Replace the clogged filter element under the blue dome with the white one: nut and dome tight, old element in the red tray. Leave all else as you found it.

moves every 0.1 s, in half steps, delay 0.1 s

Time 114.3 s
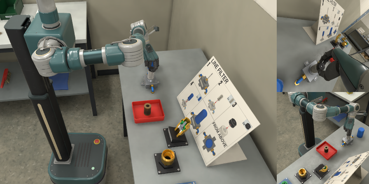C545 R516715512501600500536500407021t514528624i525563625m507564625r490542556l478542551e489651458

R496500504500624502500e492508563
R496500504500624502500e491498553
R498498504502624500500e493500531
R498498504502624500500t505527490m499486494r499501500
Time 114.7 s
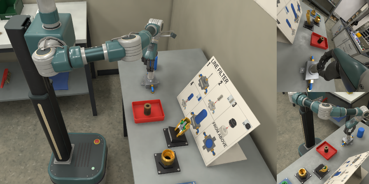C545 R516716512500600500441500419021t515529624i525564626m507564625r490542556l478542551e488652468

R498500504502624500500
R498500502502622500500e510540455
R498500502500622500500
R498500502500624500500e509514410
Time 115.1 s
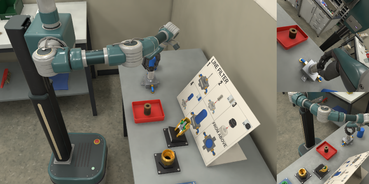C545 R516716513500600500400500494021t517528624i525564626m507564625r490543556l478542551e489658460

R498500502500624500500
R498500500500624498500e494510373
R498500500500624500500
R498500502502622500500
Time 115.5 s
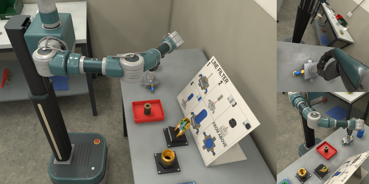C545 R516716513500600499425501566021t517528624i525564626m507563625r489543556l478542551e489659436

R498500502502588500500
R496500502502540498500
R498500504
hold
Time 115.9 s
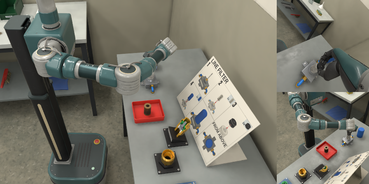C545 R516716513500600501457499590021t516528624i525564626m507563625r489543556l478542551e486657425

Rt502525492i497486495m499488495
R498498504498500500500t501511497i499494498m499495498
Rt499500500i500501500m500501500
R498498502t500499500
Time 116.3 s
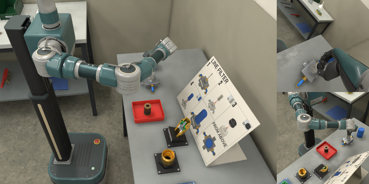C545 R516715513500600500457500590023t516526624i525564626m506563625r489543556l478542551e486657425

Rt500499500i500502500m501502500
R498498502500490500500t500499500i500502500m500502500
R498498502500476500500t500497500i500504500m500504500
R498500502500442500500t500493500i499509500m500509500r500498503l500498504
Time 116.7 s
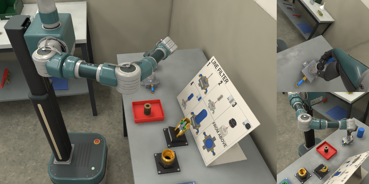C545 R516715513500600500450500586028t516524624i525567626m506567625r489543556l478542551e487658427

R498502502500408500500t499495500i499507500r501497504l500499503
R498502504500386500500r500498506l501498506
R496500504500380500500l501500503
R494498503498378500500r500500502l500500503
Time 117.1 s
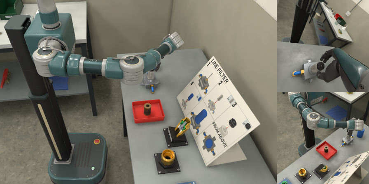C545 R516716513500600501402500520041t515519624i524574626m507575625r490540563l478540557e490660447

R496498502498378498500r500500502l500500502
R496498502498378498500r500500502
R496498500498378500500r500500502e489466575
R498498500498378500500r500500502l501500501
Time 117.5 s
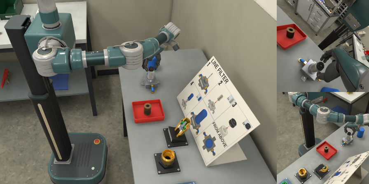C545 R516716513500600501415500447041t515519624i524574626m507575625r490540564l478540558e488656465

R498498498498378498500
R498500498498378498500e500484496
R498500498498380498500e505496474
R498500500498380500500e508508461
